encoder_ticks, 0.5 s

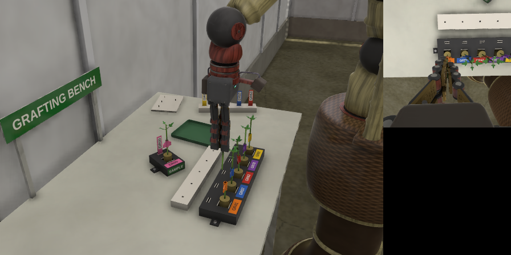R joints -72 15 26 82 0 56 53, 223 582 214, 1 1 -100, 32 -95 -1, 1. Torso joints 247. Base. Camera -208 1210 669, 56 -68 -48, -77 -63 -1
1231,2216,2348,2983,2043,2680,2655,1,247,0,0,2048

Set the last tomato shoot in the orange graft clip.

1226,2219,2356,2991,2052,2671,2667,0,247,0,0,2048
